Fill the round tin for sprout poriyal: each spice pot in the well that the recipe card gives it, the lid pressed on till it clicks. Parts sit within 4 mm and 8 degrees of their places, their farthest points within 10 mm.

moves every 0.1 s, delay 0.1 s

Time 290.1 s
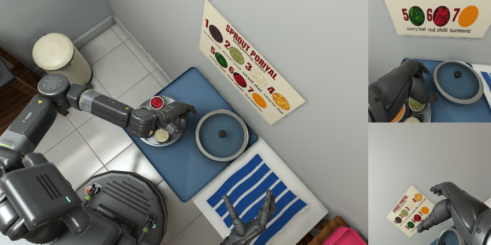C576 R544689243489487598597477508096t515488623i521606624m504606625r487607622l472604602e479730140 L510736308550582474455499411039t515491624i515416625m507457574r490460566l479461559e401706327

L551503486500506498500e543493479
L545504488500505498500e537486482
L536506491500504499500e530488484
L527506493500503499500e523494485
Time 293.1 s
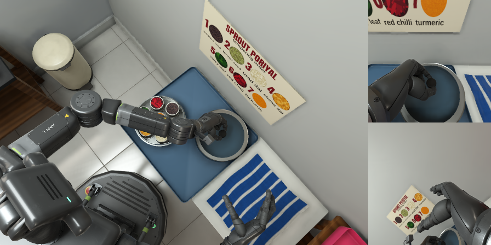C576 R544689243488487598597477508096t515488623i521606624m504606625r487607622l472604602e478730140 L538748300549581468446500416012t515473624i515435625m507457572r490460564l479461558e424706313

L497478500500499499500m500500497r500500497l501500498e501488505
L495468501500496499500m500500497r500500497l500500498
L486460502500492500500
L475458504500488500500m500500497r500500497l500500498e491477515
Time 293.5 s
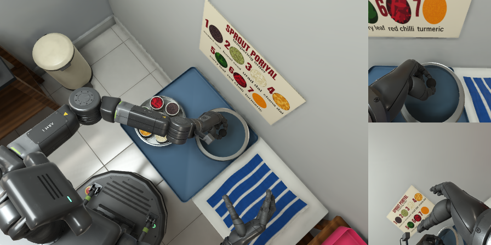C576 R544689243488487598597477508096t515488623i521606624m504606625r487607622l472604602e478730140 L537740300550581470449500414011t513472624i516435625m507456567r491460560l479461554e423701316

L463462507500486500500e483473521
L455471511500486500500m500500497r500499498l500499498e477478522
L449480512500486500500e472489521
L446487512500486500500e469497518
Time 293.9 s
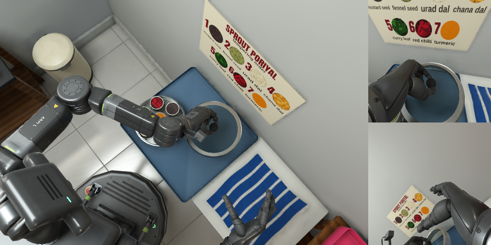C576 R544689243488487598597477508096t515488623i521606624m504606625r487607622l472604602e478730140 L523727303555581480465500406011t513472624i515435625m507456564r491460558l479460552e414694324

L444492512500486500500t507467486m500499499r499499499l500499499e468501516
L443496512500486500500e468502514
L444499512500486500500e468504512
L444501513500485501500m500499500r500498499l500499500e468504510
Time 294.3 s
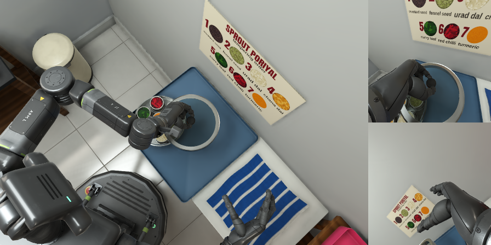C576 R544689243488487598597477508096t515488623i521606624m504606625r487607622l472604602e479730140 L502725309558581491484500401012t514472624i515435625m507456563r490459557l478459551e401694330

L448502512500485501500e471505507
L454504510500485500500e477506505
L464506507500487500500e484507503
L473507505500489501500e490507501
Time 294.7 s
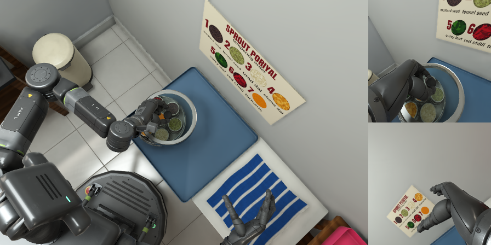C576 R544689243488487598597477508096t515488623i521606624m504606625r487607622l472604602e479730140 L483727313559581502503500400012t514472624i515435625m507455563r490457556l478458551e392697332

L482505504500492501500e494505500
Le497502500
L496500500
hold
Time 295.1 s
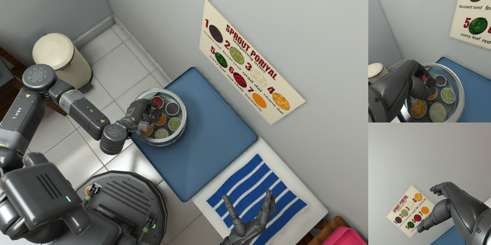C576 R544689243488487598597477508096t515488623i521606624m504606625r487607622l472604602e479730140 L477729315558581507512500401012t514472624i515435625m507455563r490457556l478458551e390698332

hold
hold
L499505500
L499513500500500499500
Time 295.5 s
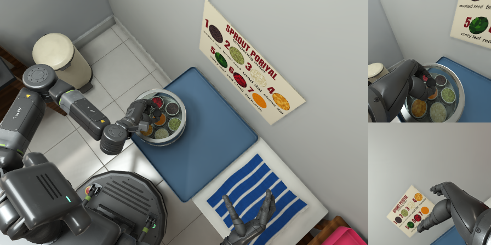C576 R544689243488487598597477508096t515488623i521606624m504606625r487607622l472604602e479730140 L477729315558581507512500401012t514472624i515435625m507455563r490457556l478458551e390699332

L499519500
L499517500e497509498
L499514499e498506498
L499511499e499505499
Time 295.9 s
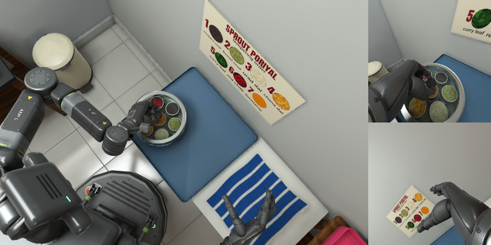C576 R544689243488487598597477508096t515488623i521606624m504606625r487607622l472604602e478730140 L478737315558581507512500401012t514472624i515435625m507455563r490457556l478458551e389703331

L499509499e499505499
L499506500e499504499
L499502500e499501500
Le499500500
